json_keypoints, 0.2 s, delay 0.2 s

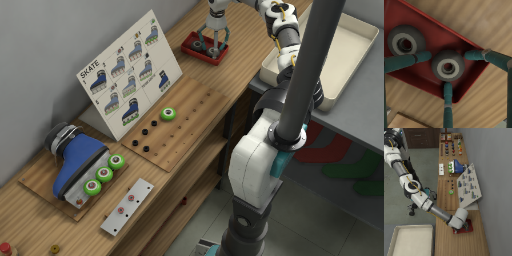R 528 -661 21, 0 1 -100, -100 -9 0, 64, tips 0 -38 199, 33 19 199, -33 19 199. Base. Camera -178 689 1487, 30 -52 -80, -84 -55 4
{"arm": {"points": [528.3, -661.3, 141.3, 569.9, -656.9, 21.2, 486.1, -664.1, 21.4], "thumb": [0.0, -38.3, 198.9], "index": [33.2, 19.2, 198.9], "middle": [-33.5, 19.4, 199.2]}, "base": [0.0, 0.0, 0.000]}

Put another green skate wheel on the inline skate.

{"arm": {"points": [527.7, -661.4, 176.7, 573.8, -656.5, 56.9, 482.3, -665.2, 56.6], "thumb": [0.0, -42.5, 198.9], "index": [37.2, 21.2, 198.9], "middle": [-37.5, 21.4, 199.2]}}
